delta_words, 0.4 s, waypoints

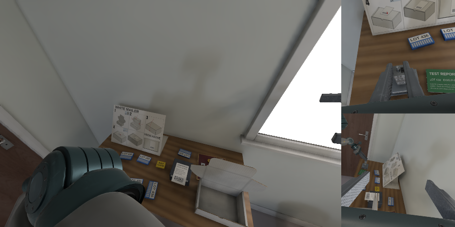R 387 182 221, -79 33 52, 49 -19 85, 128. L -449 674 381, 22 69 69, 95 1 -31, 23. Base. Camera 782, 0 62 79, 100 0 0

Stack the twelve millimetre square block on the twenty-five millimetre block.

R right 0 L right 1 open 19 B500500500
